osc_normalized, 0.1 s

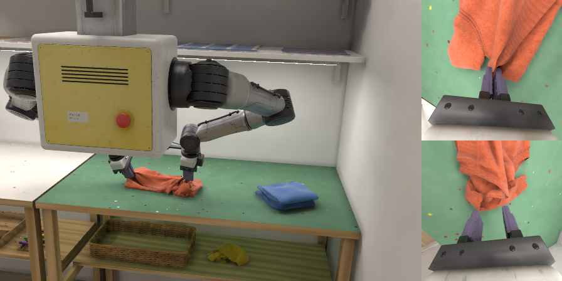R 483 -112 876, 38 8 -92, 92 -10 37, 40. L 545 150 827, 41 -26 -87, -90 0 -43, 4. Base. Camera -984 -388 1456, 95 13 -29, 14 -99 3

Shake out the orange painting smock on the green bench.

[-0.055, 0.019, 0.011, -0.047, 0.020, -0.053, 0.01, 0.000, 0.000, 0.000, 0.000, 0.000, 0.000, 1.00, 0.000, 0.000, 0.000]
